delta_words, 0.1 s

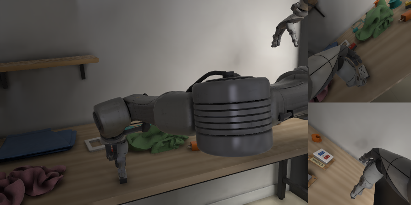R 628 84 1248, 0 100 0, -36 0 93, 104, tips 9 -10 133, 25 112 135, 7 113 135, -11 113 131. L -129 385 696, 0 100 1, 23 1 -97, 52, tips 13 -17 134, 26 -85 135, 6 -85 135, -11 -44 71. Base. Camera 427, -2 25 97, 100 7 0

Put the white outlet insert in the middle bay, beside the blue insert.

R right 0 tipaway 0 L down 8 tipaway 0 close 8t500497500i500503500m500503500r500501500 B500500500
